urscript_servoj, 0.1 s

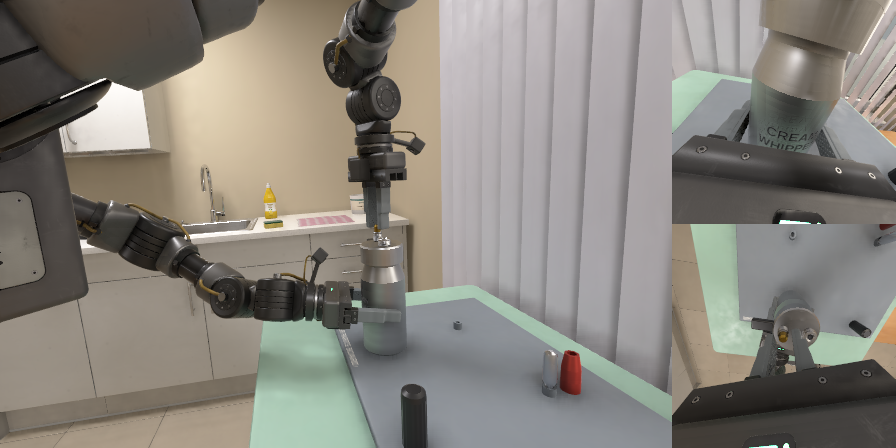R joints 121 28 -125 96 -68 25 1, 555 -262 245, 0 0 -100, -45 -89 0, 23. L joints 58 -9 -110 68 27 -21 -113, 545 -283 91, 55 -83 -12, -84 -55 0, 79. Torso joints 779. Base. Camera 12 -521 339, 83 53 -16, 53 -84 -6
servoj([2.1184, 0.4870, -2.1825, 1.6798, -1.1864, 0.4444, 0.0214]) # right
rq_move(202) # right
servoj([1.0105, -0.1579, -1.9208, 1.1801, 0.4770, -0.3709, -1.9700]) # left
rq_move(71) # left
set_torso([0.779])
set_base([0.000, 0.000, 0.0000])

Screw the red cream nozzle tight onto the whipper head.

servoj([2.1622, 0.5236, -2.1905, 1.6770, -1.2152, 0.4684, -0.0193]) # right
servoj([1.0110, -0.1594, -1.9198, 1.1784, 0.4727, -0.3719, -1.9677]) # left
rq_move(94) # left
set_base([0.000, 0.000, -0.0002])
